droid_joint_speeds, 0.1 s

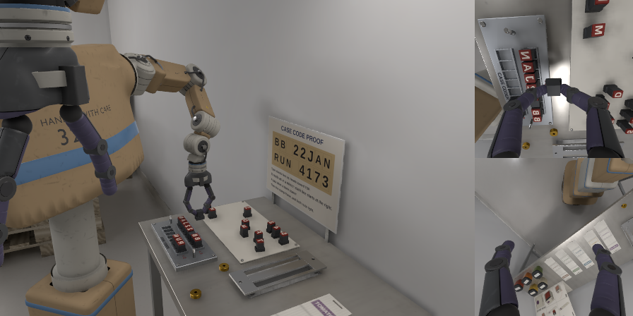R joints 160 36 -146 104 -77 48 46, 338 -371 481, 0 0 -100, 0 100 0, 126, tips 0 -74 146, 0 74 147. L joints 54 83 -105 128 -48 -32 -16, 149 418 86, 1 0 -100, 74 67 1, 17, tips 0 17 145, 0 -17 146. Torso joints 703. Base. Camera 580 -618 630, -26 92 -30, 96 28 0

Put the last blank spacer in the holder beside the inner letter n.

[-0.03, 0.04, 0.01, 0.05, 0.03, -0.05, 0.05, 0.00, 0.000, 0.000, 0.000, 0.000, 0.000, 0.000, 0.08, -0.69, -0.57, 0.45, -0.11, -0.85, 0.96, 0.98, 0.000, 0.000, 0.000, 0.000, 0.000, 0.000, 0.018, 0.000, 0.000, 0.00]
